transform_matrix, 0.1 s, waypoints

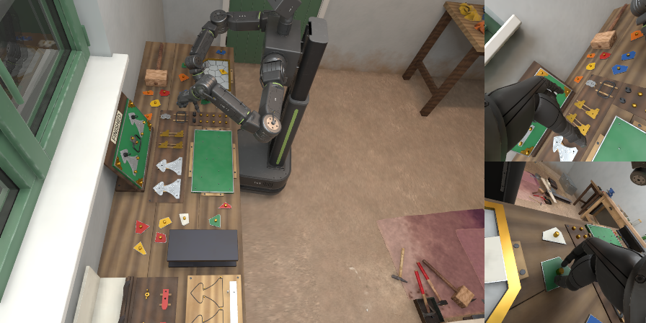R 389 124 20, 0 0 -100, -71 71 0, 10, tips 13 23 105, 13 55 105, 6 37 62, -9 33 55, -18 33 50. L 427 408 226, -3 -3 -100, -97 26 2, 60, tips 13 11 103, 13 -88 104, 5 -37 62, -8 -34 56, -18 -33 50. Base. Camera 205 1384 1251, -4 -58 -81, -99 -10 11
right matrix: -0.706 -0.709 0.004 0.389 -0.709 0.706 0.001 0.124 -0.004 -0.002 -1.000 0.020; gripper: 0.010; thumb: 0.013 0.023 0.105; index: 0.013 0.055 0.105; middle: 0.006 0.037 0.062; ring: -0.009 0.033 0.055; little: -0.018 0.033 0.050
left matrix: -0.258 -0.966 -0.029 0.427 -0.965 0.259 -0.033 0.408 0.040 0.019 -0.999 0.226; gripper: 0.060; thumb: 0.013 0.011 0.103; index: 0.013 -0.088 0.104; middle: 0.005 -0.037 0.062; ring: -0.008 -0.034 0.056; little: -0.018 -0.033 0.050
base: 0.000 0.000 0.000

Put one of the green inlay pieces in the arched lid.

right gripper: 0.011; middle: 0.006 0.037 0.061; ring: -0.008 0.033 0.055
left matrix: -0.284 -0.959 -0.028 0.446 -0.959 0.284 -0.009 0.425 0.017 0.024 -1.000 0.243; thumb: 0.013 0.010 0.103; index: 0.013 -0.089 0.104; middle: 0.005 -0.036 0.062
